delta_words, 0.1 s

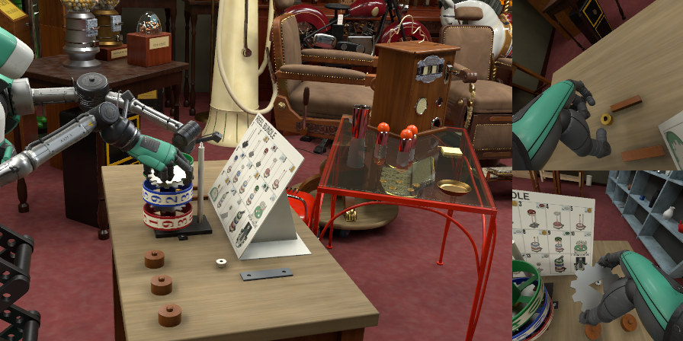R -178 516 1310, 14 89 44, 98 -6 -19, 80, tips 15 -1 125, 24 98 125, 6 90 125, -10 43 57, -22 42 52. L -202 702 1733, 1 100 1, 46 1 -89, 28, tips 16 -17 107, 16 -76 108, 6 -44 74, -10 -40 66, -22 -39 60. Base. Camera 736, 2 35 94, 100 -5 0

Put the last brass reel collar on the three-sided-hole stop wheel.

R left 4 up 32 away 48 tipnear 1 cw 1 close 15t502522501i499484502m500494500r500501499l501500500 L right 0 open 1t500501499i500500500m500500500r500500500l500500500 B500500500
